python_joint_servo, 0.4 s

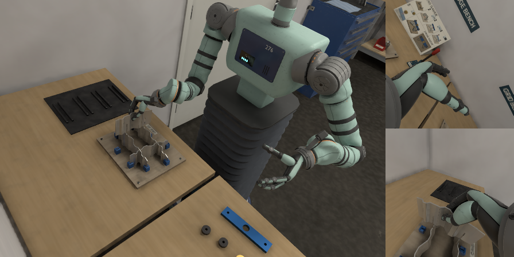R joints 21 -3 -19 105 6 -135 158, 477 -188 154, 55 0 -84, -1 -100 0, 0, tips 13 33 104, 18 43 104, 4 41 102. L joints -15 38 16 138 59 -47 125, 402 303 322, 64 -76 8, -72 -57 39, 81, tips 13 10 103, 18 -89 104, 3 -89 105. Torso joints 374. Base. Camera 924 456 854, -58 -46 -68, -72 67 17
right.servo_j([0.361, -0.045, -0.333, 1.834, 0.098, -2.354, 2.756])
right.gripper.move(0.000)
right.move_thumb(0.013, 0.033, 0.104)
right.move_index(0.018, 0.043, 0.104)
right.move_middle(0.004, 0.041, 0.102)
left.servo_j([-0.256, 0.662, 0.282, 2.403, 1.036, -0.813, 2.182])
left.gripper.move(0.081)
left.move_thumb(0.013, 0.010, 0.103)
left.move_index(0.018, -0.089, 0.104)
left.move_middle(0.003, -0.089, 0.105)
torso.move(0.374)
base.move(0.000, 0.000, 0.000)

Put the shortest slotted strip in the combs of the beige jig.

right.servo_j([0.360, -0.016, -0.357, 1.817, 0.142, -2.369, 2.783])
right.move_thumb(0.014, 0.047, 0.100)
right.move_index(0.017, 0.035, 0.100)
right.move_middle(0.004, 0.036, 0.099)
left.servo_j([-0.256, 0.661, 0.281, 2.402, 1.035, -0.813, 2.182])
base.move(0.000, 0.000, -0.001)
